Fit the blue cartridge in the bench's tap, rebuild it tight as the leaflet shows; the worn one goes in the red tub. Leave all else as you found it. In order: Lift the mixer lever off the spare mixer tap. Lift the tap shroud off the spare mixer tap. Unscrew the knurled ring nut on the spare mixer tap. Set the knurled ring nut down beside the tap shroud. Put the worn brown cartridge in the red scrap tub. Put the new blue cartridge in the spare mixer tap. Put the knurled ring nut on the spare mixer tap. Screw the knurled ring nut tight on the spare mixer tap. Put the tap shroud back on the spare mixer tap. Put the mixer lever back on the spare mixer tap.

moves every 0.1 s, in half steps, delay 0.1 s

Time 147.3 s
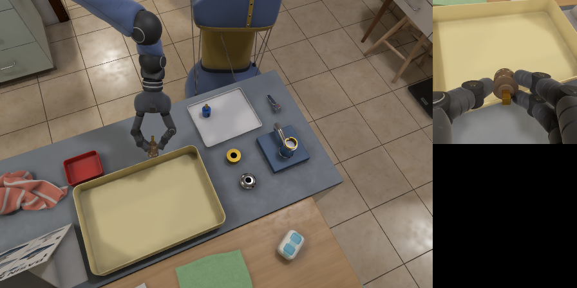C565 R453730356496576435401490495024t500475676i515520677m485521678e367636463

R391506488533512501500
R391506488536512499500e488506512
R393506488538510496500e498502500
R393508486538510496500e509490493
R393514488538510494500e518490483
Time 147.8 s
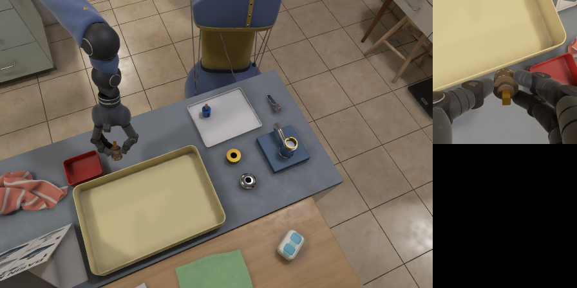C565 R424733353492592463400492501024t500475676i515520677m485521678e362640468

R391516488535510493500e520498473
R391520488533510493500
R395526488529510494500
R409532490525508494500
R434532494517506495500
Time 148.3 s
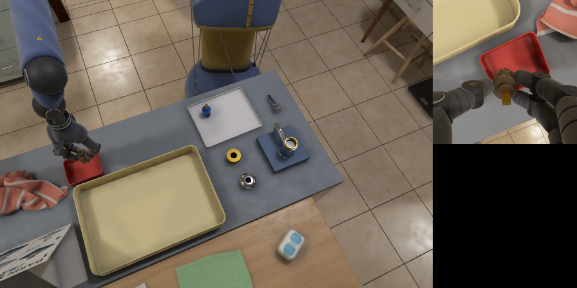C565 R395740350498600493400499508024t500475676i515520677m485521678e366640462

R463528498510504498500
R486516500504502501500
R498504502
hold
hold
